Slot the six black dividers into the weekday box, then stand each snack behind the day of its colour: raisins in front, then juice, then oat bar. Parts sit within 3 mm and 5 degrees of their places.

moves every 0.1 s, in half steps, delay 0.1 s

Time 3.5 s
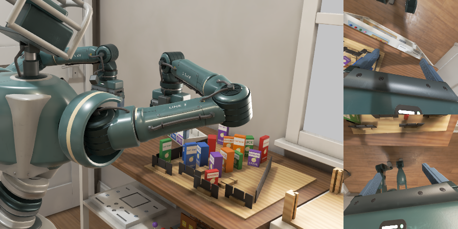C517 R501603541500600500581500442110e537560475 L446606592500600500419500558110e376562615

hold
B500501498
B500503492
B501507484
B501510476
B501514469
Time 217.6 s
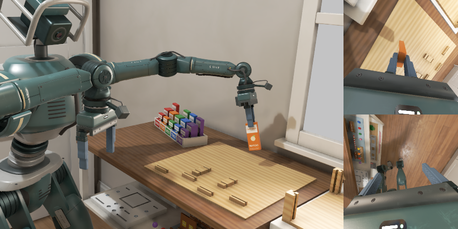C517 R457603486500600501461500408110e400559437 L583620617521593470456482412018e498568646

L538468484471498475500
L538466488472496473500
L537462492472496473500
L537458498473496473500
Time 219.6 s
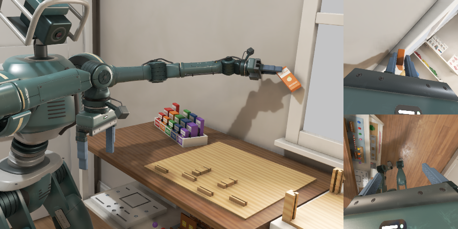C517 R457603486500600501461500408110e400559437 L613568652595494470472447420019e487580665

L498462587482468485497
L495466585481470487500
L489460619479462488497
L499500502502502501500 B500500500
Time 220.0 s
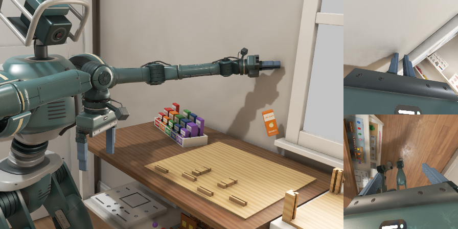C517 R457604484500600501460501408110e399559437 L614565658598487485480438424008e485582667

L497500509500500500497 B500500500
L498502512494496498497
L501502503496494499497
L503504503500496500497
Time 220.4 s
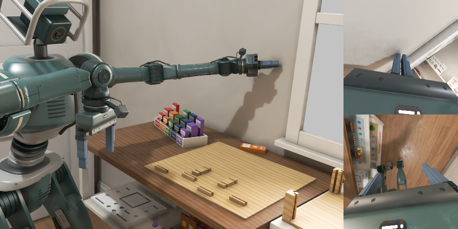C517 R457603485500600501461501408110e399558437 L613565660598487485480438424005e485582667

L504506501500500500497
L498512482506506502500
L495524466513512505500
L491534454520520509500
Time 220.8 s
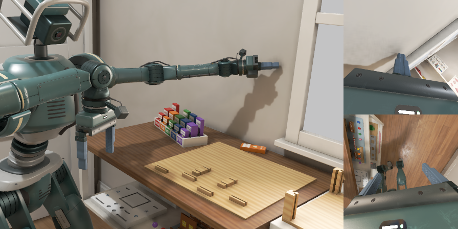C517 R457603486500600501461500408110e399559437 L613567658598488482479439423000e485582667

L486542446523524513500
L482548445525524513500
L480556450525524513540
L478562456524524515540
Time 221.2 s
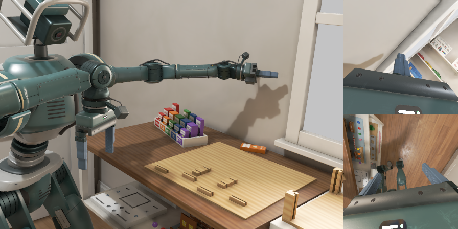C517 R457603486500600501460500408110e399559437 L609578646593503463469453418001e483581669

L474568465524522517540
L475574482527516520540
L477580500529510521540
L474584512529508521500
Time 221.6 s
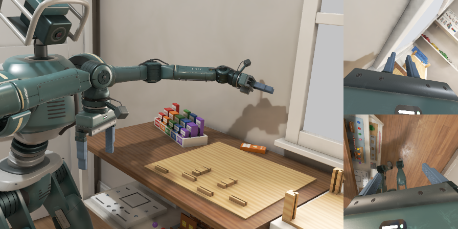C517 R457603486500600500460500408110e399559437 L604593642586524455465464414037e481580671

L472586518528506523500
L470586525530506524500
L468584529530506524500
L464582534527504525500
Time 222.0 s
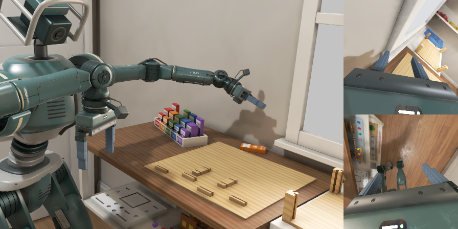C517 R457603486500600500460500408110e399559437 L598610646579544458465476409059e480580672

L460582539527502525500
L458580545529502525500
L458578546529502525500
L456574550527500525500
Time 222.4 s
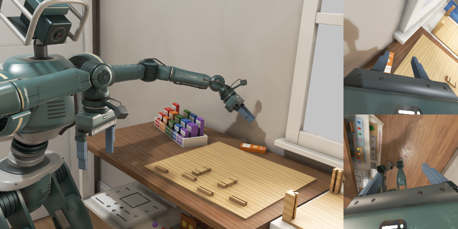C517 R457603486500600500460500408110e399559437 L588629656567568470467491406059e478580674

L457572548525500524500
L474570535519500518500
L493566519511500510500e521510484
L509558503504500506500e528512474
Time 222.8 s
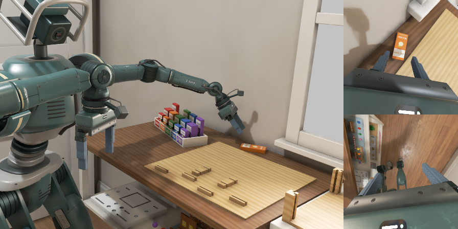C517 R456603486500600500460500408110e399559437 L583642663558579480467499405059e477581674

L517544495
L510526495
hold
hold
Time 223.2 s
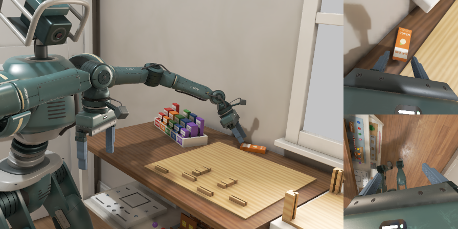C517 R457603486500600500460500408110e399559437 L585650663557580480467500405059e482583669

hold
hold
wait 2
L515510495
L527522491500502500500
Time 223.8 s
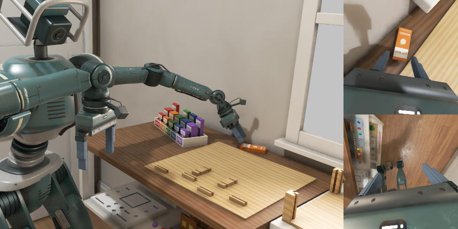C517 R457603486500600500460500408110e399559437 L585650663557580480467500405059e482583669

L526530486
L520528492
L517526493
L517522495
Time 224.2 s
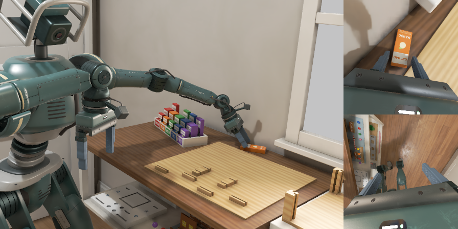C517 R457603486500600500460500408110e399559437 L590656661556580480467500406059e489589660

L510514495
hold
hold
L499500502
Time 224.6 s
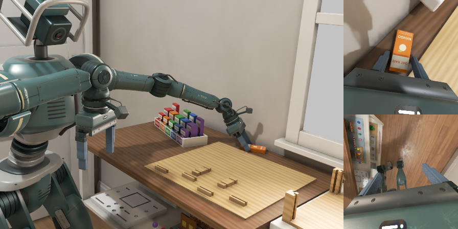C517 R457603486500600500460500408110e399559437 L592658660557580480467500406059e491591657

hold
L500500500500500500484
L500500500
hold
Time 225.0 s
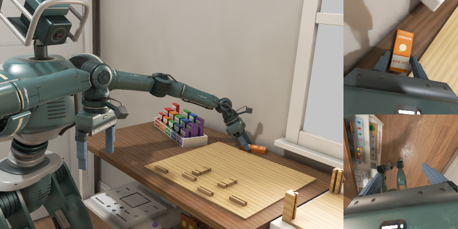C517 R457603486500600500460500408110e399559437 L592658660557580480467500406047e491591657

hold
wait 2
R500496500 L500496500
R500482500e500482500 L500484500e501482498
R500466500e500464500 L500464500e501464496
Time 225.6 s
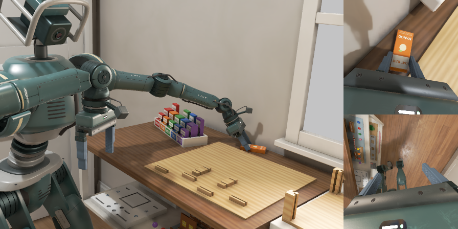C517 R457603486500600500460500408110e399559437 L592658660556580480467500406044e491591657

R500454500e500452500 L500450500e501452498
R500450500e500452500 L497450501e499450502
R500450500e500454500 L500452500e499452502
R500460500e500458500 L500460500e501458496
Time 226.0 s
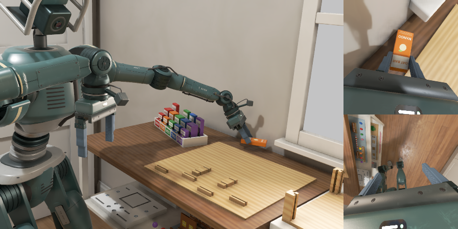C517 R457592486500600500460500408110e399547437 L592648660556580480467500406044e491579657

R500478500e500472500 L501476498e501474496
hold
hold
hold
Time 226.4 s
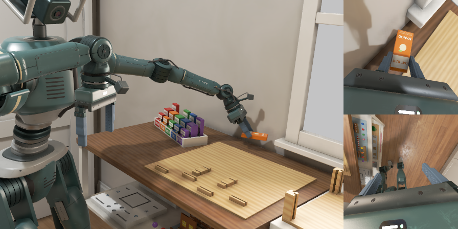C517 R457588486500600501460500408110e399544437 L592644660556580480467500406044e491576657

L499498502
hold
L497486497500500500497
L490464488500500500496
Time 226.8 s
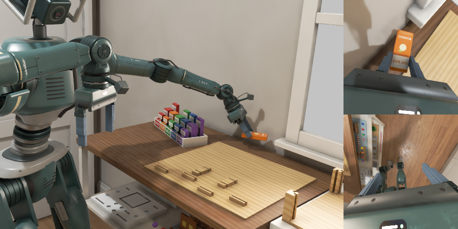C517 R457588486500600500460500408110e399544437 L592643660556580480467500406044e490575658

L483458483505504504508
L478472484516512510500
L478486486522516514500
L479494488525518518500
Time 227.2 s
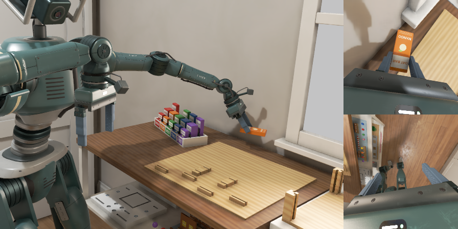C517 R457588486500600500460500408110e399544437 L588637657552584483461505408044e488568663

L479496488527520518500
L479496486527520518500
L479498486526520516500
L478498486526520516500
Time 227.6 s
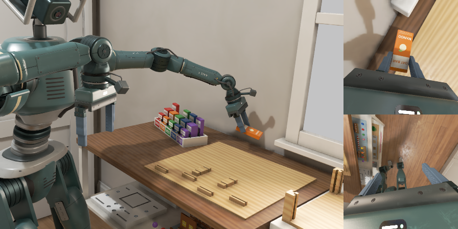C517 R457588486500600500460500408110e399544437 L584636655540591493449516415044e490565661

L475498487527520518500
L476498485527518518500
L476498483527520518500
L476498485527520518500
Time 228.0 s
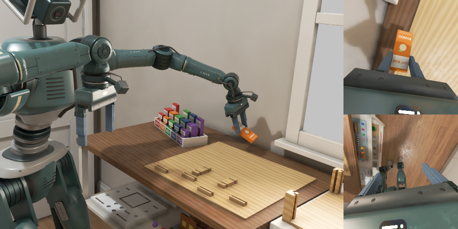C517 R457588486500600500460500408110e399544437 L578636651526596509433525430044e493562657

L478496486525520518500
L477496487526518516500
L478496486528520517500
L477496487527520518500
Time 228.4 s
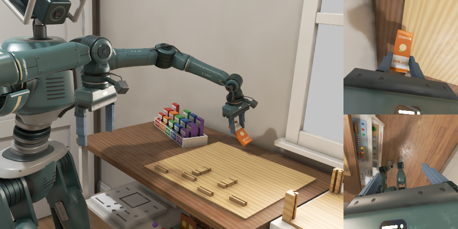C517 R457588486500600500460500408110e399544437 L573635649517595525421528446044e495560652

L478496486527520518500
L478494486525518518500
L478494486525518518500
L478494486528520517500
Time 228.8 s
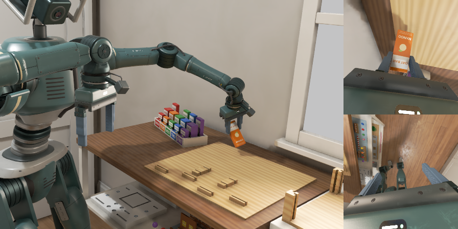C517 R457588486500600500460500408110e399544437 L568634645509591541410526464044e498558647

L478494486528520517500e510502478
L479494486527520518500e509514480
L479496486527518518500e507514479
L481494487525518518500
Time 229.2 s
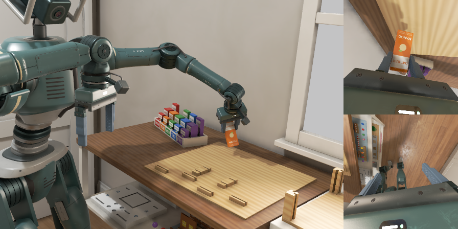C517 R457588486500600500460500408110e399544437 L564633643505581558403519483044e500560642

L481494487525520518500
L483494489528520517500
L484494490528518517500
L487496489525518518500
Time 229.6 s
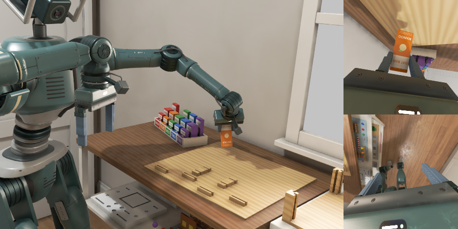C517 R457588486500600500460500408110e399543437 L560632640505570571400510498044e501560638

L486504486521516514500
L481516482
L480518484504502501500
hold
